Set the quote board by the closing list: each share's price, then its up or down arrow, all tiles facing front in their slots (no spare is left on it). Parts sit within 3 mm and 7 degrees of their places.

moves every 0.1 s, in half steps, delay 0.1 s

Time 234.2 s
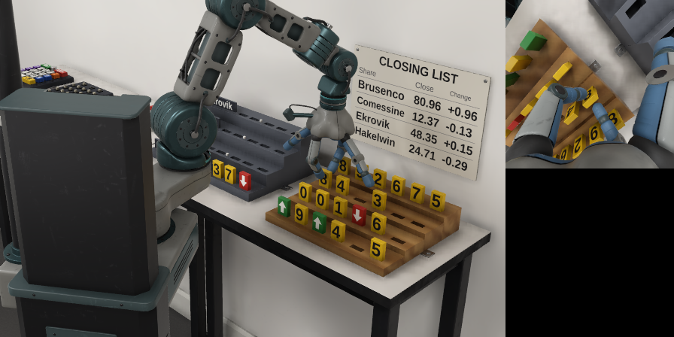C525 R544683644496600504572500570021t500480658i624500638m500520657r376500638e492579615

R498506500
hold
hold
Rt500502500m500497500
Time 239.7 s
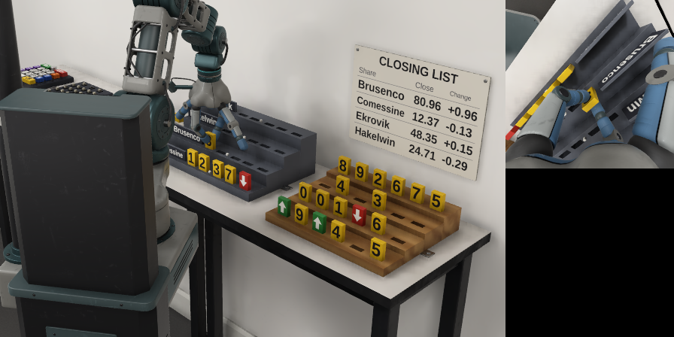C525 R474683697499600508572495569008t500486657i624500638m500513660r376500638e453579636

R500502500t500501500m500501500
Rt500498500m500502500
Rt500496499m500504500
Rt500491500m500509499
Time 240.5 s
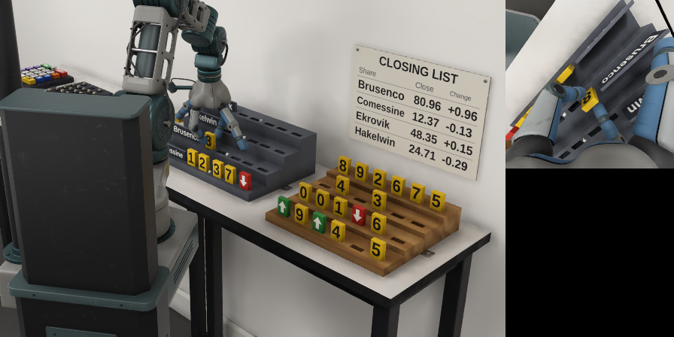C525 R474683697499600508572495569024t500479658i624500638m500521658r376500638e453579636

R505470495
R518466478m500499500
R536468458498500500500
R556478436
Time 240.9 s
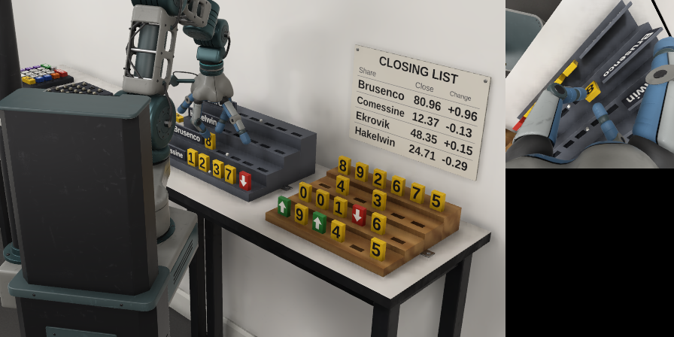C525 R477677694500600508572495569022t500480657i624500638m500520658r376500638e453577632

R572490420496502499500
R575500414
R575504414496500501500
R575506414
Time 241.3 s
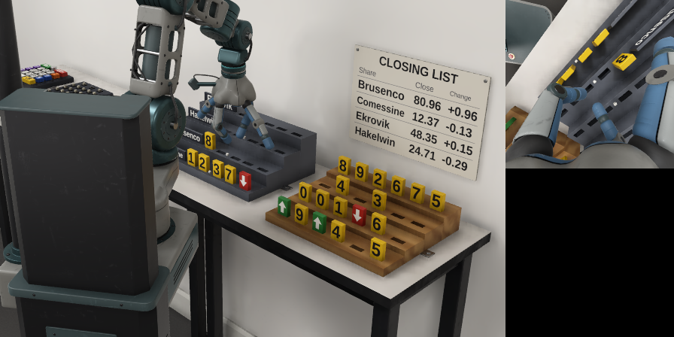C525 R491675678500600506572496569021t500480657i624500638m500520658r376500638e457574623

R577506413496500499500
R577506413496500499500
R575506414
R577508413496500501500
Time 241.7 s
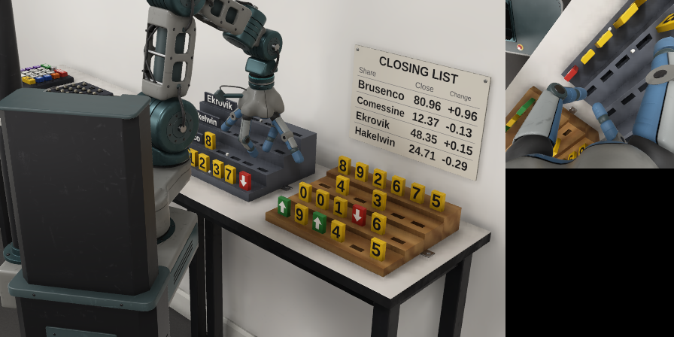C525 R508677659500600504572497570021t500480657i624500638m500520658r376500638e463573615

R577506413
R575506414496502499500
R575506414
R575508416498500498500
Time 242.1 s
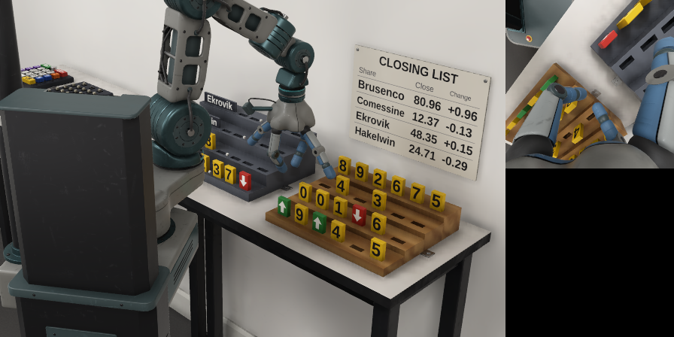C525 R524678641500600502572499569021t500480657i624500638m500520658r376500638e471573610

R573510416496500499500
R563514426
R550518443
R530526467
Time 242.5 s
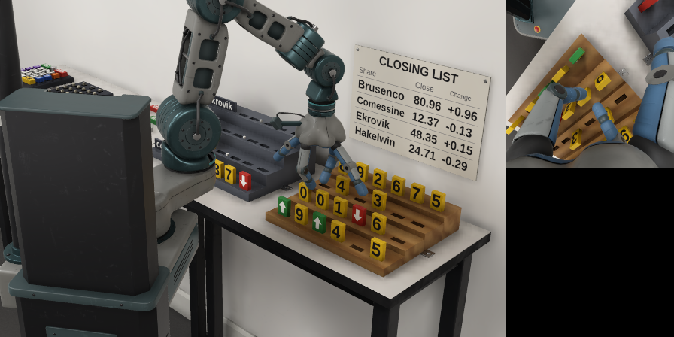C525 R539681624500600501572500569021t500480657i624500638m500520658r376500638e482574606

R510534490
R500532500
R498522500
R500510500
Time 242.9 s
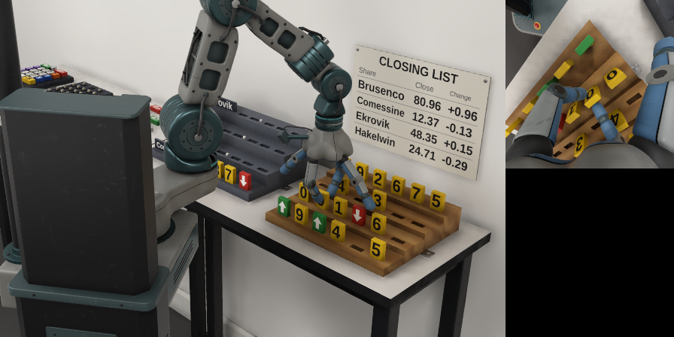C525 R541687621500600500572500569021t500480657i624500638m500520658r376500638e488575605

hold
hold
R500500500
Rt500507500m500494500
hold
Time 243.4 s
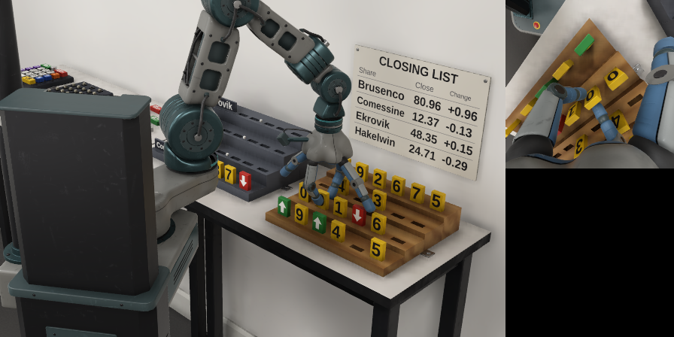C525 R541688621500600500572500569021t500480657i624500638m500520658r376500638e489575606

Rm500494500
Rt500502500m500495500
Rm500495500
Rm500493498
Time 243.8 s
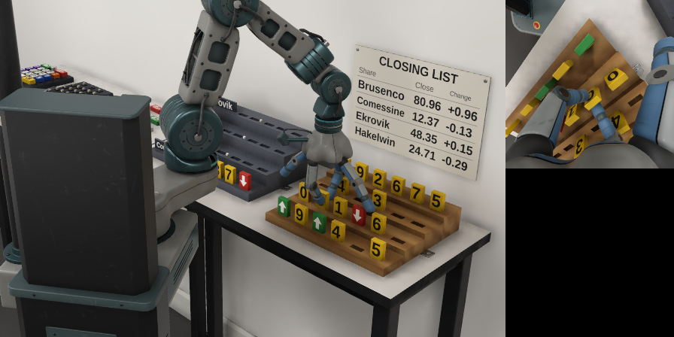C525 R541688621500600500572500569010t500486658i624500638m500514658r376500638e489575606

Rt500502499m500491497
Rt500503498m500490496
Rt500505497m500490495
Rt500507496m500492495
